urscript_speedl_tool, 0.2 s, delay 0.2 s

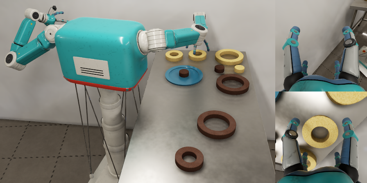R 341 896 1756, 0 100 -1, 43 1 90, 126, tips 0 -72 123, 73 0 123, 0 73 123, -73 0 123. L -538 673 1780, 56 55 62, 83 -29 -48, 126, tips 0 73 123, 73 0 123, 0 -73 123, -73 0 123. Base. Camera 962, -4 57 82, 100 7 0

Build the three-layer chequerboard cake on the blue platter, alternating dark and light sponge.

speedl(in_tool([-0.014, -0.007, 0.067, 0.01, -0.04, 0.00]), a=5) # right
rq_move(0) # right
set_thumb([0.000, 0.000, 0.000]) # right
set_index([0.000, 0.000, 0.000]) # right
set_middle([0.000, 0.000, 0.000]) # right
set_ring([0.000, 0.000, 0.000]) # right
speedl(in_tool([0.000, 0.000, 0.000, 0.00, 0.00, 0.00]), a=5) # left
rq_move(0) # left
set_thumb([0.000, 0.000, 0.000]) # left
set_index([0.000, 0.000, 0.000]) # left
set_middle([0.000, 0.000, 0.000]) # left
set_ring([0.000, 0.000, 0.000]) # left
set_base([0.000, 0.000, 0.00])
